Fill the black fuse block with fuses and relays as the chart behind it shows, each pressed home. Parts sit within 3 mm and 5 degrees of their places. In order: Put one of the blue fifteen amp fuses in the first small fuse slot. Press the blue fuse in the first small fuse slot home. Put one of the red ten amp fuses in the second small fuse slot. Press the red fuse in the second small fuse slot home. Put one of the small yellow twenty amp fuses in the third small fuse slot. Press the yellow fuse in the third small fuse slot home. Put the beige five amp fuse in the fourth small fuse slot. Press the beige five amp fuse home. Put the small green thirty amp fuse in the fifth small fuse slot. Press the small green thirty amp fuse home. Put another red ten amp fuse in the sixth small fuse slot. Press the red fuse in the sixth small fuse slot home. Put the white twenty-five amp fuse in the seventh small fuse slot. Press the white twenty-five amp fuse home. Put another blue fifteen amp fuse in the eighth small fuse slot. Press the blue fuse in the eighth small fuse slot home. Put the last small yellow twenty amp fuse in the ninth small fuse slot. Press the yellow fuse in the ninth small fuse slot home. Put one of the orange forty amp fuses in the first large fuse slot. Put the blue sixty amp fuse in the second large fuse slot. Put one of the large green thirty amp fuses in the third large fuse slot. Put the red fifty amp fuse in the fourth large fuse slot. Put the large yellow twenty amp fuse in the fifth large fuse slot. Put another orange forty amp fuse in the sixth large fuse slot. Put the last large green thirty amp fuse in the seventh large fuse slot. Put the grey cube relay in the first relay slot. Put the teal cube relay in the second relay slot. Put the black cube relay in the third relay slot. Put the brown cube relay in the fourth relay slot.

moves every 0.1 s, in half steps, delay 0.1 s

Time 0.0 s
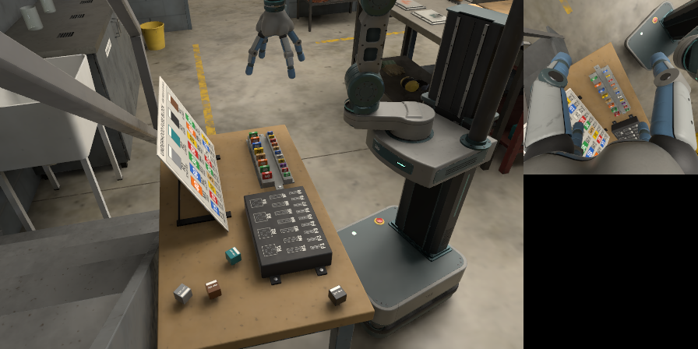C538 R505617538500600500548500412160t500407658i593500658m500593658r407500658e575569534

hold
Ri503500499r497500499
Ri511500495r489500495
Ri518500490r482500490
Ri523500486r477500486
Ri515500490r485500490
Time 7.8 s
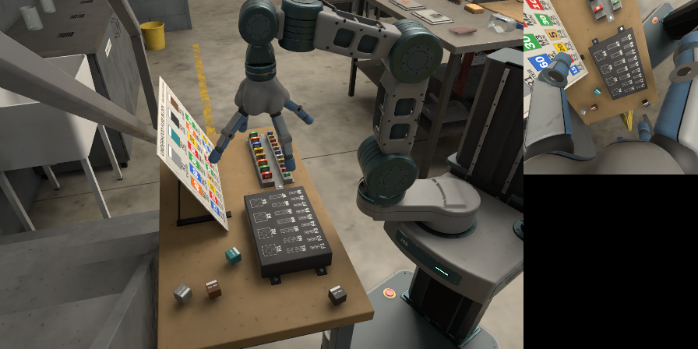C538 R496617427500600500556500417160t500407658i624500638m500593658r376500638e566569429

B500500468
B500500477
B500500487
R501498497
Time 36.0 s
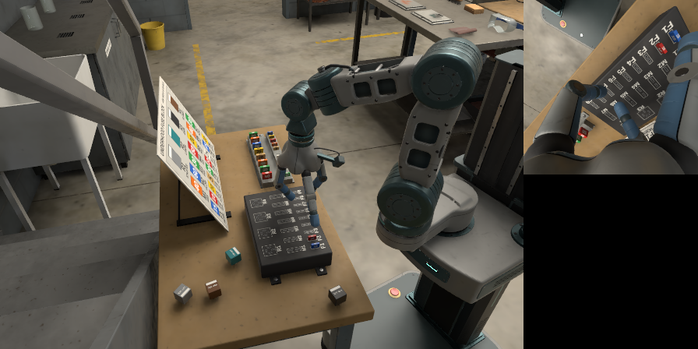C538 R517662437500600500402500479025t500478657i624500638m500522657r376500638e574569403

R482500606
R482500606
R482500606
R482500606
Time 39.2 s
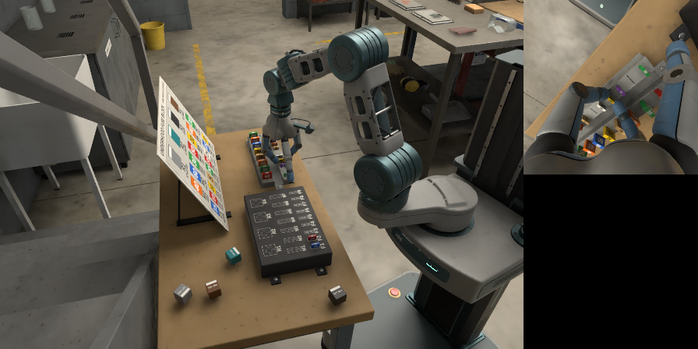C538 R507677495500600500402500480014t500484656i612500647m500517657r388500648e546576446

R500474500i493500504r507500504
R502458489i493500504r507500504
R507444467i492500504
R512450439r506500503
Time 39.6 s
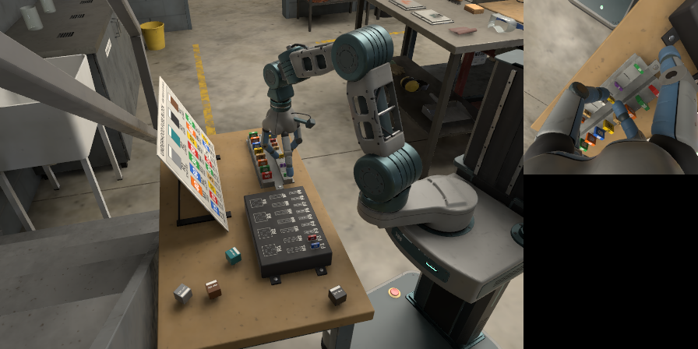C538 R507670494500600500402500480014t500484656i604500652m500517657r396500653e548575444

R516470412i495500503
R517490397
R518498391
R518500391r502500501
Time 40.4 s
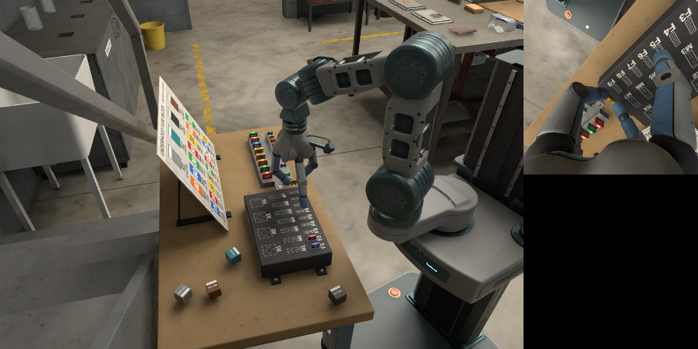C538 R515665451499600501402500480014t500484656i598500656m500517657r402500656e566569413

R518500391
R518498391
R518500394
R517504407
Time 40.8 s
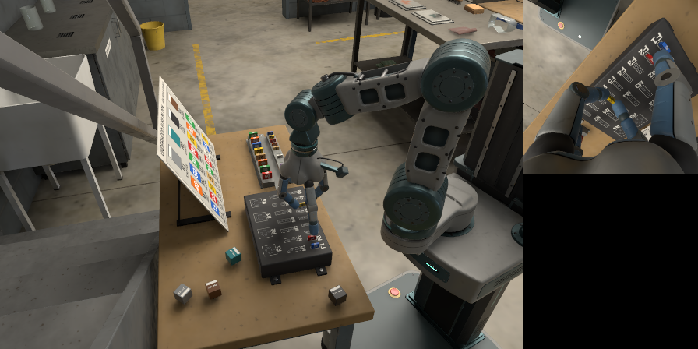C538 R519664428500600501402500480014t500484656i598500656m500517657r402500656e577569400

R513508426
R508512454
R503514479
R501510494
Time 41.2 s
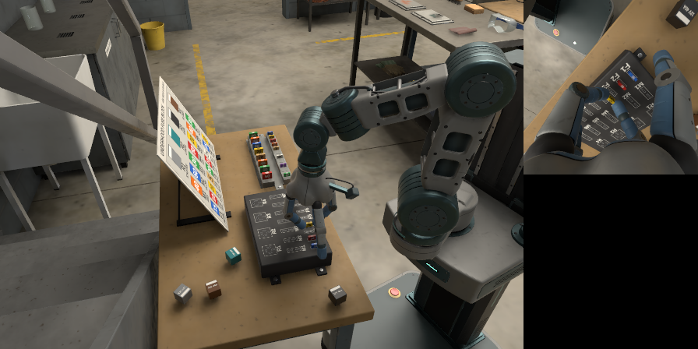C538 R521666414500600501402500480014t500484656i598500656m500517657r402500656e583569396

R500504500
hold
hold
Rt500514493i502500499m500477487r498500499
Rt500521487m500467477
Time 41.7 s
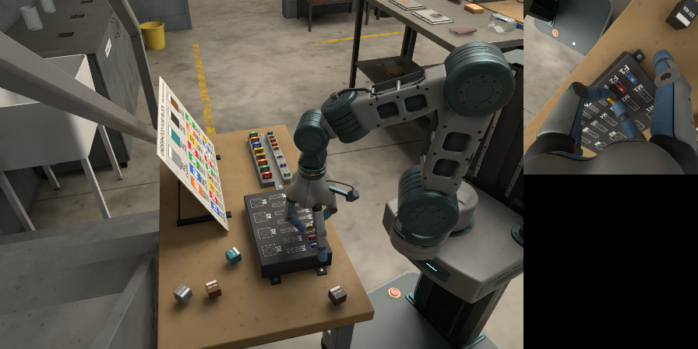C538 R521667414500600500402500480014t500484656i598500656m500517657r402500656e583569396

Ri501500499m500467477r499500499
Rt500521487i499500500m500467477
Rr501500500
Rr501500501
hold
R500502500
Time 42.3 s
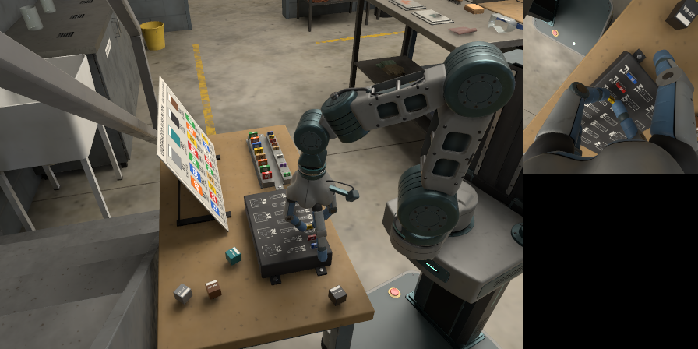C538 R521667414500600500402500480012t500485656i598500656m500516656r402500655e583569396

hold
R500504500
R500506500
R499508498
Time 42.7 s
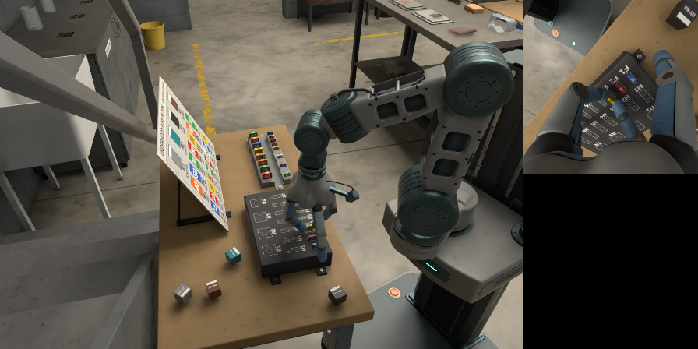C538 R521668414500600500402500480012t500485656i598500656m500516656r402500656e583569396

R499508498
R500510500
R500512500
R500514500
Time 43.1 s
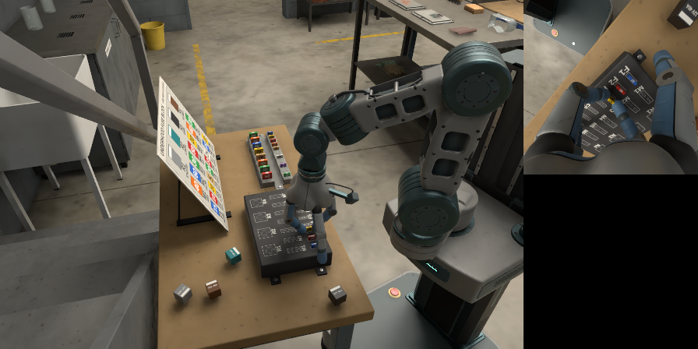C538 R521669414500600500402500480012t500485656i598500656m500516656r402500656e582569396

R500514500
R500514500
hold
hold
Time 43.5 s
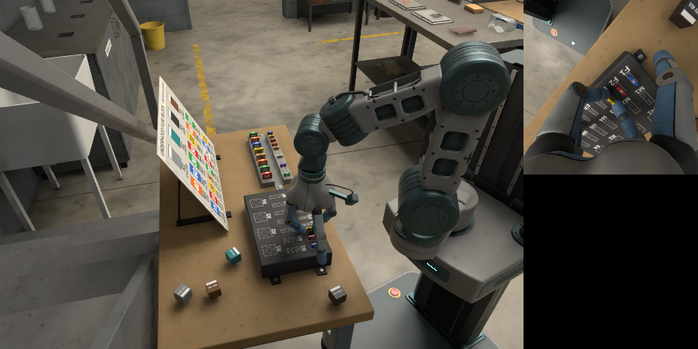C538 R521670414499600500402499480012t500485655i598500656m500516656r402500656e581569396

R502506499t500510495m500482490
R502502499t500501500m500501500
R500500500t500498500m500502500
R500500500t500498500m500502500
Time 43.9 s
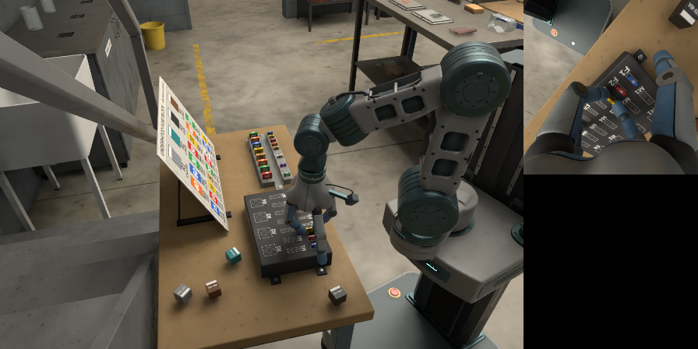C538 R521670414499600500402500480013t500484656i598500656m500517656r402500656e582569396

R500500500
R500498500
R500488500
R500478500
R500484500
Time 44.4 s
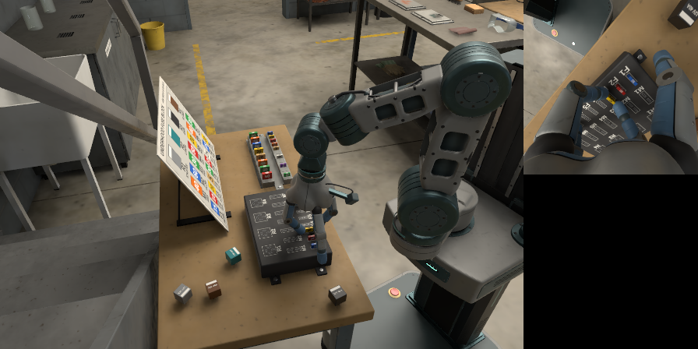C538 R521669414500600500402500480018t500482656i598500656m500519657r402500656e582569396

R500494500t500499500i511500494m500502500r489500494
R498500501t500498501i515500491r485500491
Rt500497501i515500491r484500490
Ri513500491m500502501r486500490
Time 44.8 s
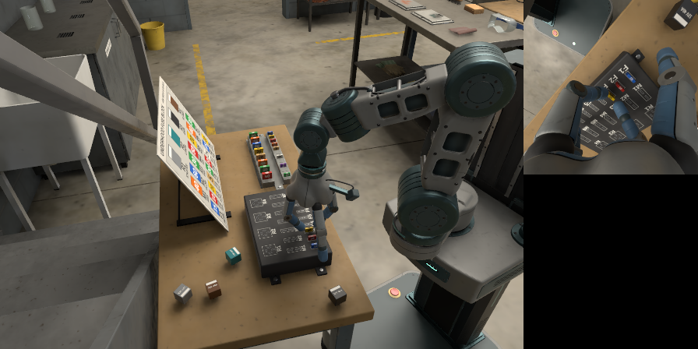C538 R521667414500600500402500480020t500481656i605500652m500520657r395500652e583569396

Rt500498501i510500493r488500490
R500496500t500503501i511500492m500497501r490500492
R498492501m500496500
R498490501t500505500m500495500
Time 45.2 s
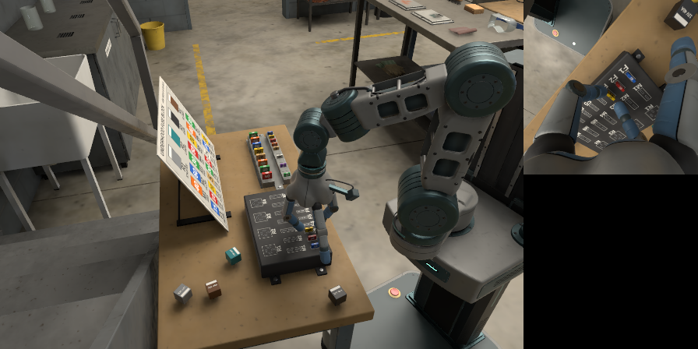C538 R521666414500600500402500480023t500479657i619500642m500521658r379500641e583569396

Rt500506500m500495500
R500500500m500495500
Rt500506497i499500501m500491496r501500501
R500506500t500501499i500500499m500499499r500500499
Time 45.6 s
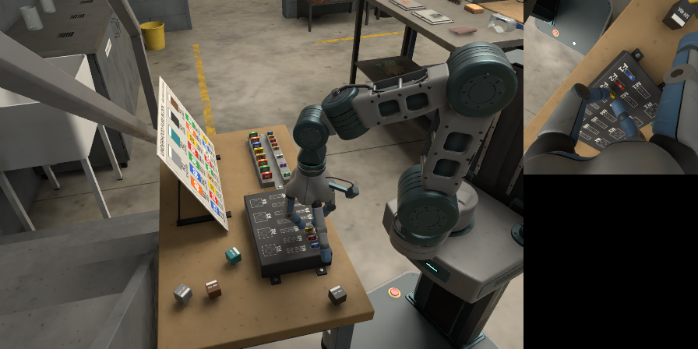C538 R521665414500600500402500480012t500485658i624500638m500516658r376500638e584569396

R500512500i500500499m500500501r500500499
R500516500t500498502i501500499m500502502r499500499
R501518502
R500516500m500499500
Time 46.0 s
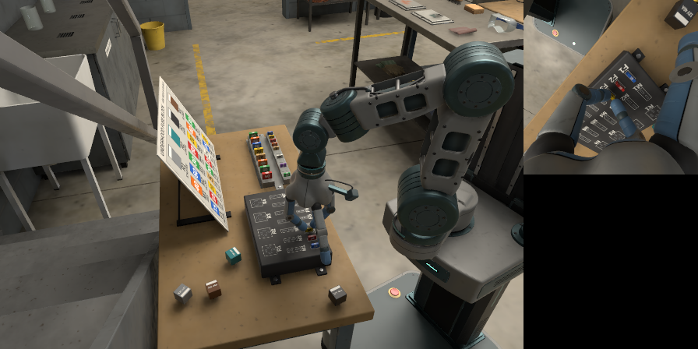C538 R521667414500600500402500480006t500487657i624500638m500513657r376500638e583569396

Rt500502498i497500502m500495497r503500502
Rt500503498i493500506m500493496r507500506
hold
Ri494500505r506500505
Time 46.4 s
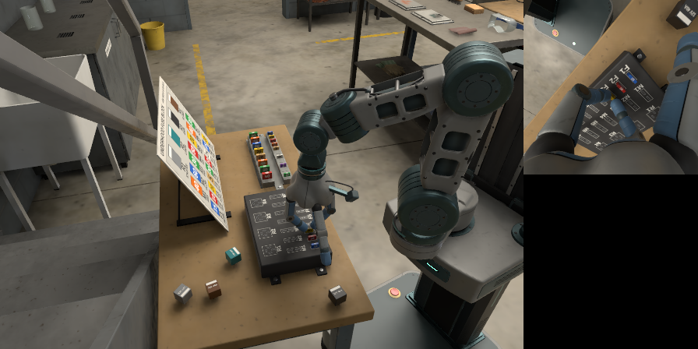C538 R521668414500600500402500480005t500488656i622500640m500512657r378500640e582569396

R499500506t500501500i497500502m500495498r503500502
R497482517t500497501i502500499m500501500r498500499
R490470543t500490502i506500495m500510502r494500495
R485472575t500489502i507500494m500513502r493500494
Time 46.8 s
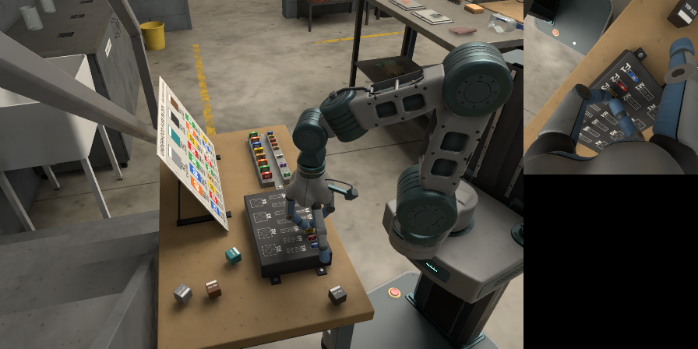C538 R521667415500600500402500480001t500489655i617500644m500510655r383500644e583569396

R482484599
R480494607
R480498607
R480500607
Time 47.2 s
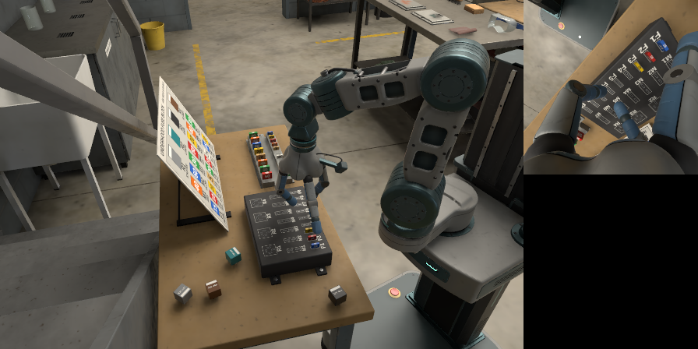C538 R517662434500600500402500479025t500478658i624500638m500522657r376500638e575569402

R480500607
R480500607
R479500605
R479502605
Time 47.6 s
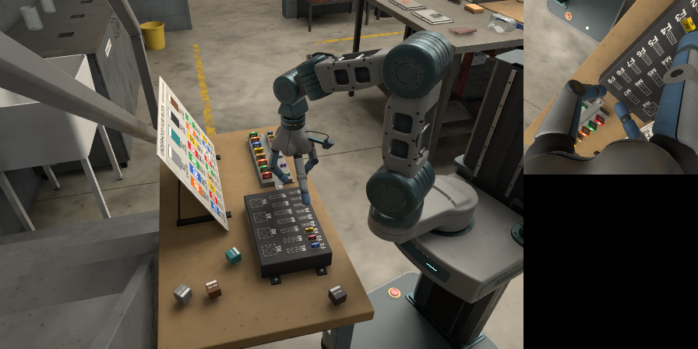C538 R513662458500600499402500479026t500477658i624500638m500522657r376500638e564569415

R482502606
R482500606
R480500607
R480500607
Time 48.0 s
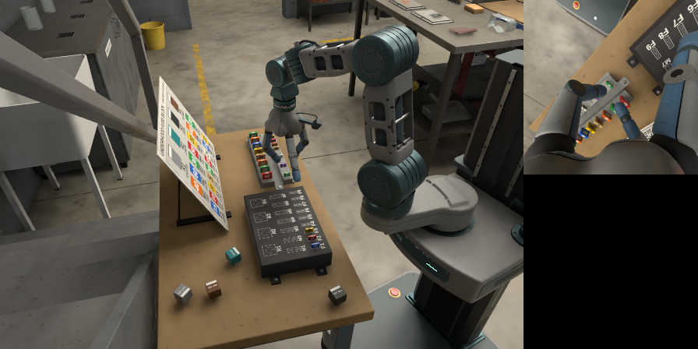C538 R509662480500600499402500480026t500477658i624500638m500522657r376500638e554571431

R482504606e463526578
R482510606
R484524590
R488542568
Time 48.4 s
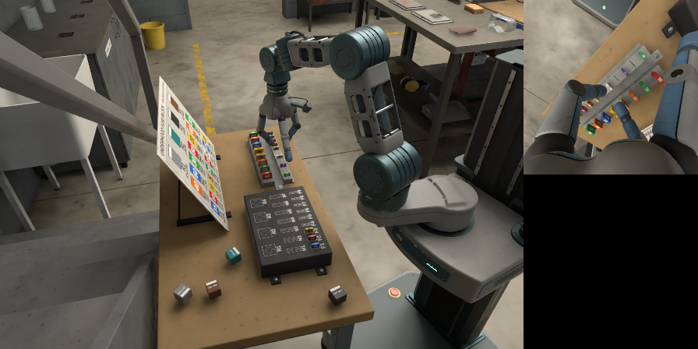C538 R505663503500600499402500479026t500477658i624500638m500522657r376500638e546577449

R494548538
R496542512
R498534501
R501528497
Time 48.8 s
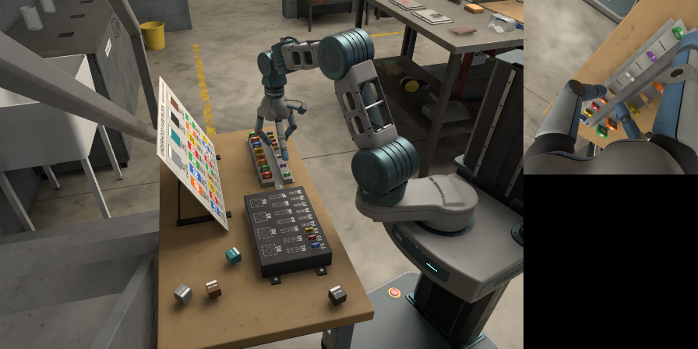C538 R503672514500600500402500480026t500477658i624500638m500522657r376500638e542581459

R501520497
hold
hold
R500500500
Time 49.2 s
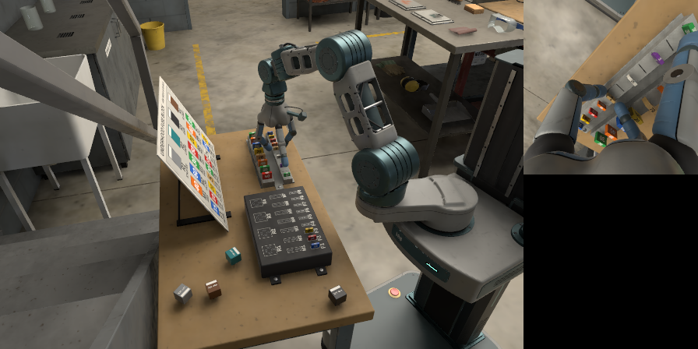C538 R503677513500600500402500480026t500477658i624500638m500522657r376500638e541582459

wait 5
R502500499t500506500m500496500
hold
Rm500495500
Rt500502499m500498499
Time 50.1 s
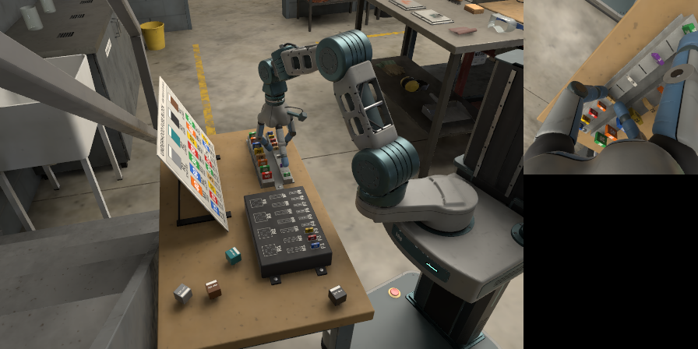C538 R503677513500600500402500480019t500482658i624500638m500520657r376500638e542582459

Rt500505498i499500501m500493497r501500501
Rt500509496i495500504m500488494r505500504
Rt500510495i493500506m500486493r507500506
Ri493500506m500485493r507500506
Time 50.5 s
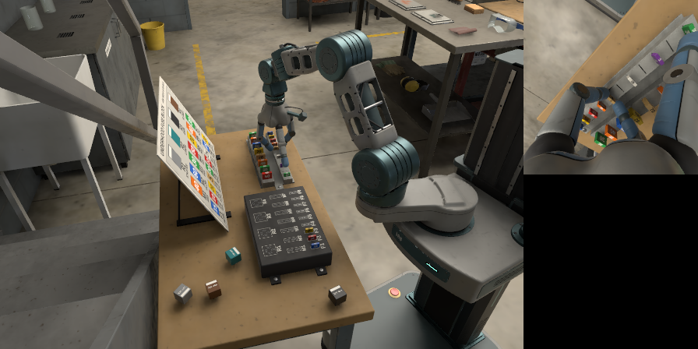C538 R503677513500600500402500480015t500484657i623500639m500518657r377500639e542582459

R500498500i493500505r507500505
R500482500i493500505r507500505
R502464496i493500505r507500505
R504450478i493500505r507500505
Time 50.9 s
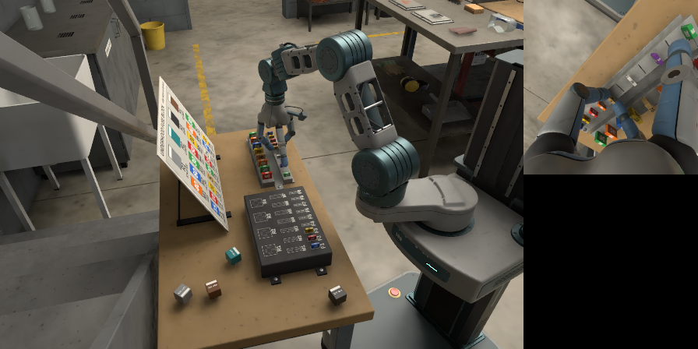C538 R503675513500600500402500480014t500485657i614500646m500518657r386500646e542582459

R508444454i493500505r507500505
R512460425i493500504r507500504
R517480404
R520494393
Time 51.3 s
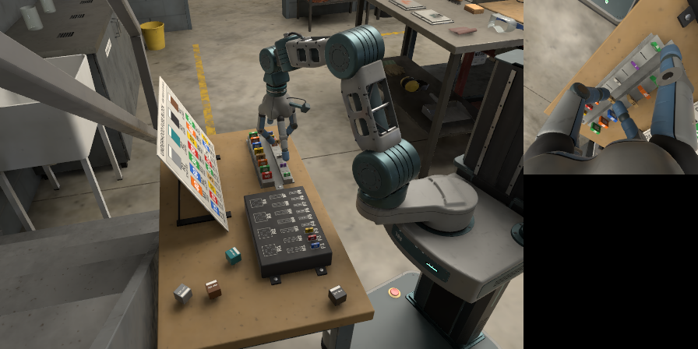C538 R505665504499600500402499480013t500485657i606500652m500518657r394500652e546577449

R520498390i496500502r504500502
R518500391i495500502r505500502
R520500393
R520500393t500508496i496500502r504500502
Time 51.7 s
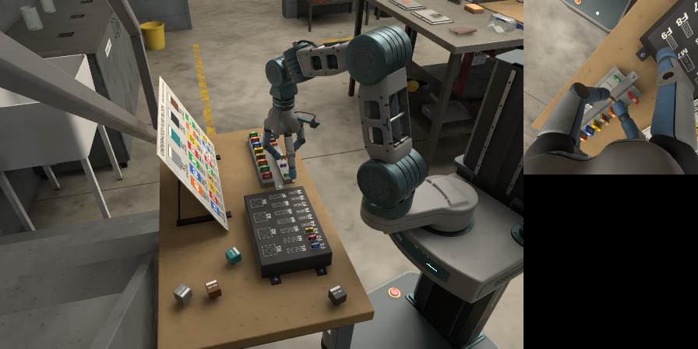C538 R509664483499600501402499480013t500485657i602500654m500518657r398500654e554572430

R518500391
R518500391
R520500393
R520500393
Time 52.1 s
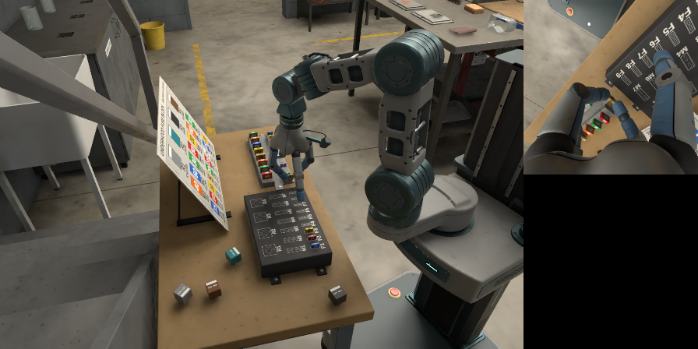C538 R513664460499600501402499480013t500485657i598500656m500518657r402500656e564569414

R520498393
R518500394
R518502398
R515506415
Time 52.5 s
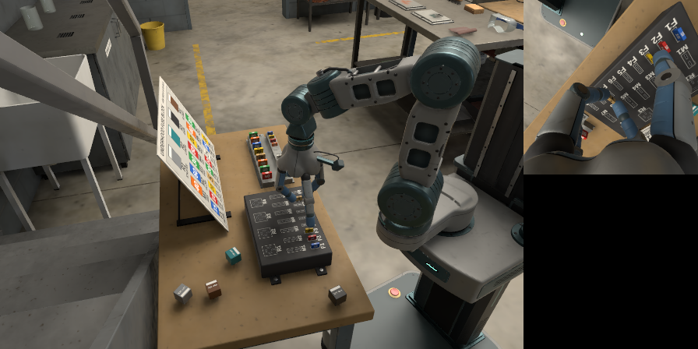C538 R517664434499600501402500480013t500485657i597500656m500518657r403500656e575569402

R509510438
R505512468
R502512489
R501508497
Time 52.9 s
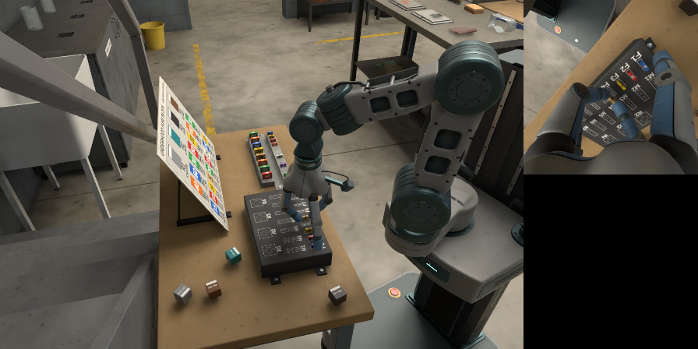C538 R520666420500600501402500480013t500485657i597500656m500518657r403500656e581569398

hold
hold
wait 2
Rt500510495i501500499m500481490r499500499
Rt500517490i503500498m500471481r497500498
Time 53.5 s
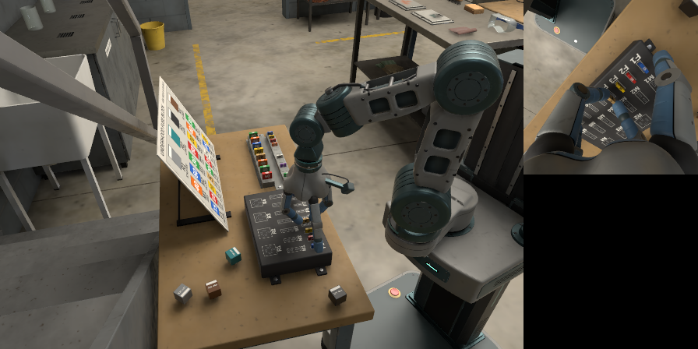C538 R520667420500600500402500480013t500485657i597500656m500518657r403500656e580569398

Rt500521487i502500499m500466476r498500499
Rm500466476r499500500
Rt500521487i499500501r501500501
Ri498500501m500466476r502500501
hold
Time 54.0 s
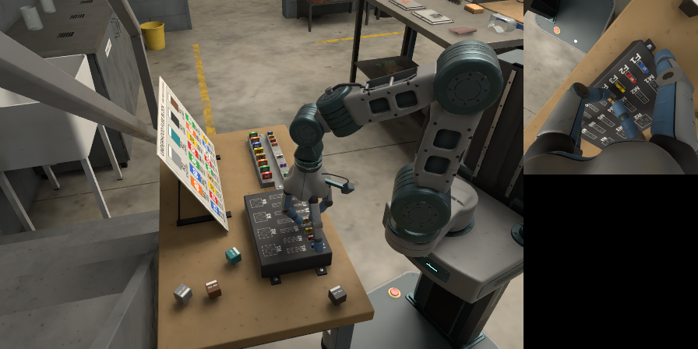C538 R520667420500600500402500480012t500485656i599500655m500517656r401500655e580569398

hold
R501502502
R501504502
R501506502
R500508500
R500508500
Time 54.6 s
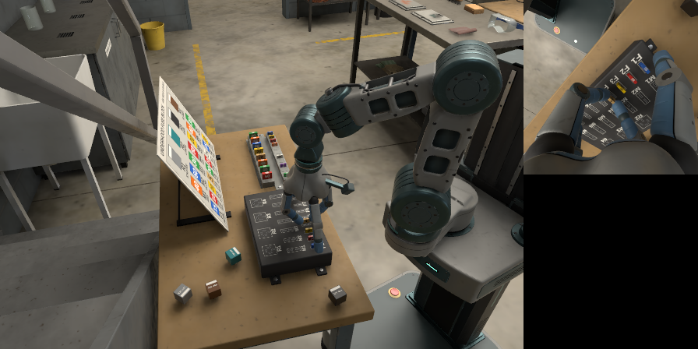C538 R520668420500600500402500480012t500485656i597500656m500517656r403500656e580569398

R502508499
R502510499
R502512499
R502516499
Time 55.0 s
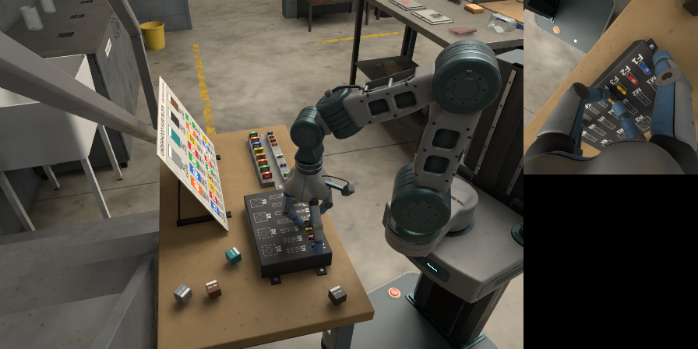C538 R520669420499600500402500480012t500486656i597500656m500517656r403500656e580569398

R502516499
hold
R502512499
hold
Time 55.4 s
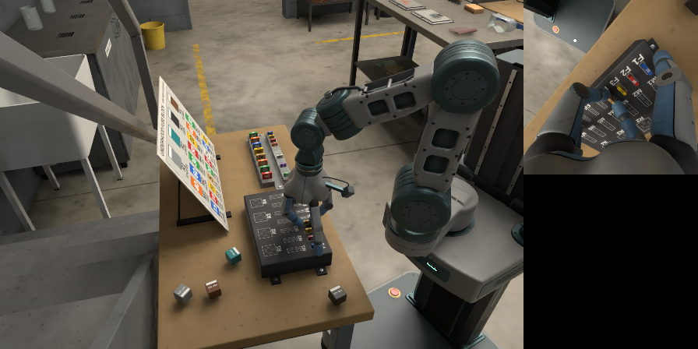C538 R520670420499600500402499480012t500485656i597500656m500517656r403500656e579569398

hold
R502508499t500511495m500481490
R502502499t500500501m500501500
Rt500498500m500502500
R502500499t500497500m500502500
Rt500498499
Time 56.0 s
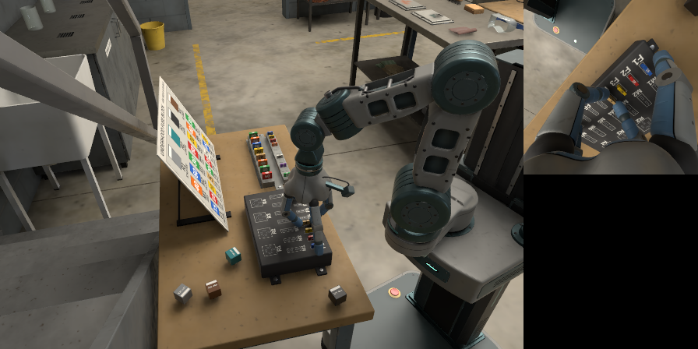C538 R520670420500600500402500480016t500484657i597500656m500519657r403500656e579569398

R500498500
R498488501m500500499
R497478499
R499484498
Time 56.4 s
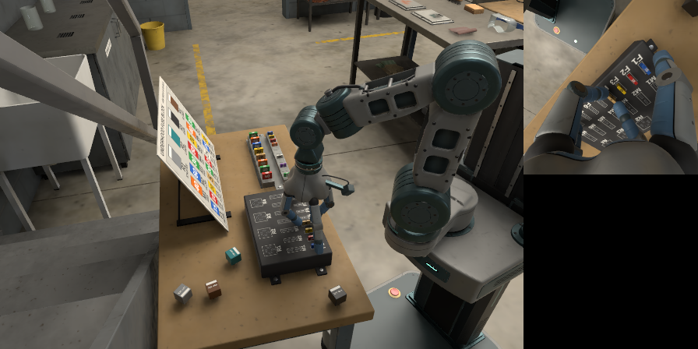C538 R520668420500600500402500480018t500482656i597500656m500520656r403500656e580569398

R500494500t500497501i513500493m500501501r487500493
Ri515500491r485500491
Rt500497501i518500489m500502501r485500491
Rt500503501i518500487m500497501r482500487
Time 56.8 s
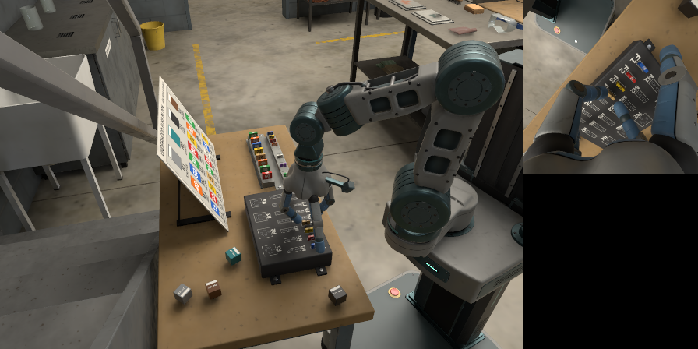C538 R520666420500600500402500480021t500480657i608500650m500521657r392500650e581569398

R498494501t500503501
R497490499t500504500i508500493m500496500
Rt500505500m500495500
R500498500t500503499m500496498
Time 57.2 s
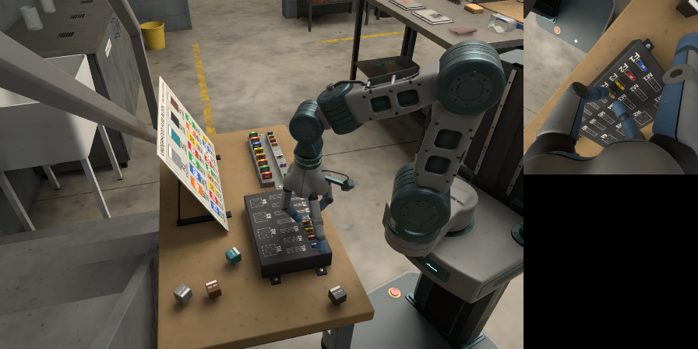C538 R519665420500600500402500480015t500483657i623500639m500518657r377500639e581569398

Rt500509495i498500502m500485492r502500501
R500504500t500503498i500500499m500494497r500500499
R500510500t500509496i497500502m500486493r503500503
R500514500t500513493i495500504m500482488r506500505
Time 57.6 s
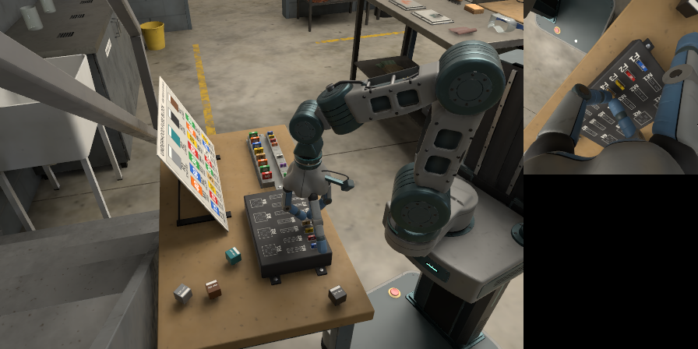C538 R519665420500600500402500480000t500490654i623500639m500508653r378500640e581569398

R500516500t500514491i493500506m500480486
R500516500t500495503i503500498m500507504r497500498
Rt500494503i501500500m500506503r499500499
Rt500499500i499500501m500498499r502500501
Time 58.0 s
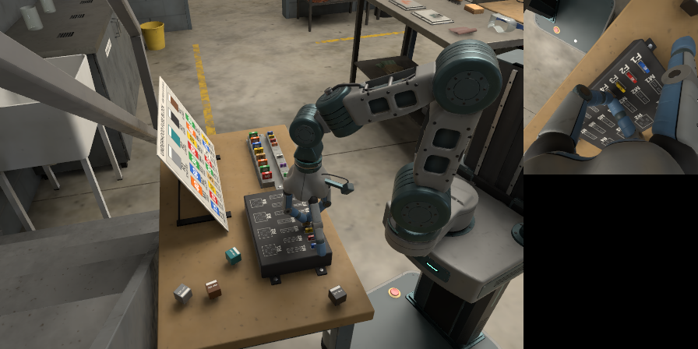C538 R519668420500600500402500480000t500492653i620500642m500507653r380500642e580569398

Rt500505497i496500503m500488493r506500505
Rt500510495i494500505m500482489r507500505
R501506502t500510495i495500504m500482489r506500504
R498492508t500504498i499500501m500490494r501500501
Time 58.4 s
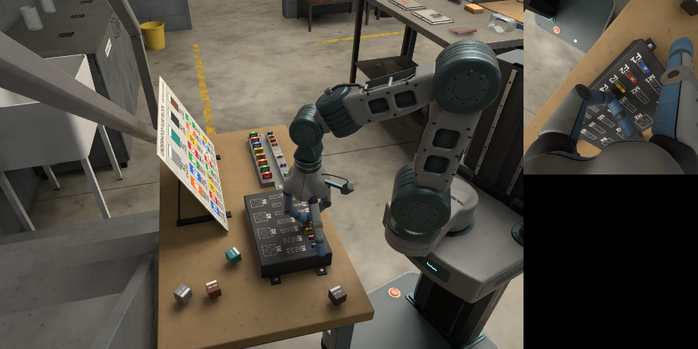C538 R519668420500600500402500480000t500493653i616500645m500506652r386500646e580569398

R496476522t500493502i505500496m500505501r493500495
R492470553499500498500t500486504i506500495m500515505r490500492
R488476583497502499500t500487504i506500495m500516505r491500492
R484488598496502498500i505500495
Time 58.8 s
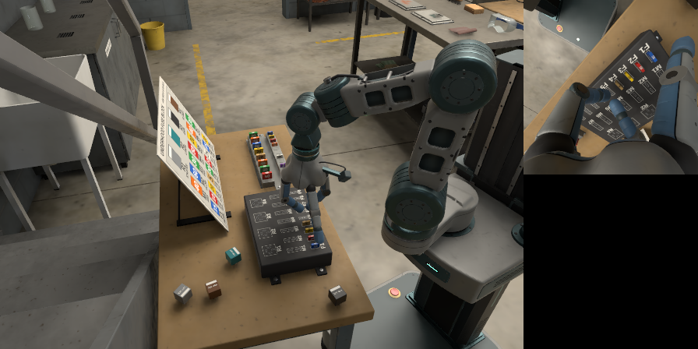C538 R518663428500600500402500480011t500483656i619500643m500513655r380500642e579569399

R483496600497500499500i504500496
R485500599497500499500
R484500602497500499500
R484502602497500499500
